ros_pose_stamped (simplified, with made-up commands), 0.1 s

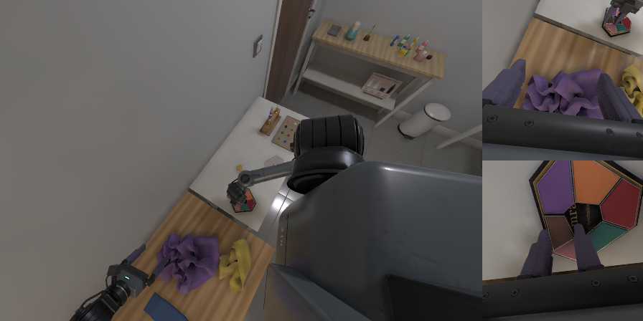R 225 -234 28, 0 0 -100, -94 33 0, 31. L 481 65 266, -15 -69 -71, -98 18 3, 94. Base. Camera 171 -60 961, 8 -41 -91, -98 -18 0
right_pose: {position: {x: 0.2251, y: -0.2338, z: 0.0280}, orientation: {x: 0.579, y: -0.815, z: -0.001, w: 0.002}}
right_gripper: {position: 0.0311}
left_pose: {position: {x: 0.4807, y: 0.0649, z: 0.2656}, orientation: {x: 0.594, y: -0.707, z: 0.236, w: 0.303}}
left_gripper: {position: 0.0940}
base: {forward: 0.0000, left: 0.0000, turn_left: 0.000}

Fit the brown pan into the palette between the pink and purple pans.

right_pose: {position: {x: 0.2251, y: -0.2338, z: 0.0280}, orientation: {x: 0.579, y: -0.815, z: 0.000, w: 0.002}}
right_gripper: {position: 0.0461}
left_pose: {position: {x: 0.4810, y: 0.0650, z: 0.2659}, orientation: {x: 0.594, y: -0.707, z: 0.236, w: 0.303}}
base: {forward: 0.0000, left: 0.0001, turn_left: 0.000}
